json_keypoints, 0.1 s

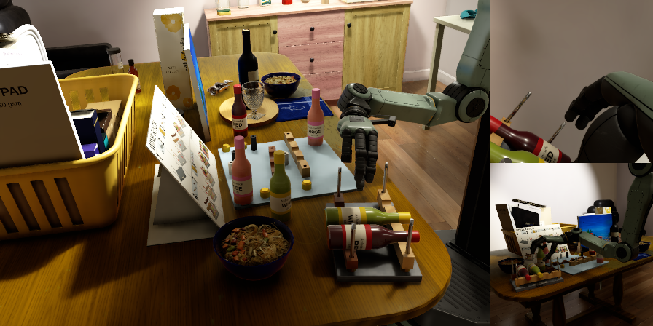R 628 99 151, 43 49 -76, 45 61 65, 63, tips 20 15 149, 31 97 150, 8 97 150, -13 49 79. Base. Camera 1233 747 666, -39 -79 -47, -88 47 -6
{"arm": {"points": [576.2, 39.8, 242.0, 609.0, 73.5, 124.0, 646.6, 124.3, 178.4], "thumb": [19.6, 15.0, 148.6], "index": [30.5, 97.5, 149.9], "middle": [8.1, 97.3, 149.6], "ring": [-13.3, 48.6, 79.4]}, "base": [0.0, 0.0, 0.000]}

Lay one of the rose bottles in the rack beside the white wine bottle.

{"arm": {"points": [584.7, 9.8, 257.3, 614.0, 55.1, 141.7, 659.7, 97.0, 202.2], "thumb": [19.6, 13.2, 148.6], "index": [30.5, 98.9, 149.9], "middle": [8.1, 98.9, 149.6], "ring": [-13.3, 48.8, 78.8]}, "base": [-0.1, 0.0, 0.000]}
